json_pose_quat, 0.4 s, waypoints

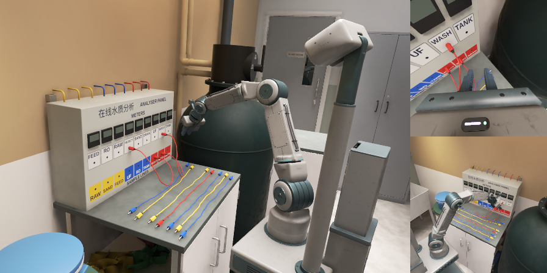R 693 -133 210, 60 -21 -77, -31 -95 1, 25. Base. Camera -224 942 605, 57 -77 -28, -79 -61 7
{"arm": {"position": [0.693, -0.133, 0.210], "rotation": [0.060, 0.929, -0.147, 0.335], "gripper": 0.025}, "base": [0.000, 0.000, 0.000]}

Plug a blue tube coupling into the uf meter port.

{"arm": {"position": [0.669, -0.159, 0.171], "rotation": [0.136, 0.873, -0.348, 0.314]}}
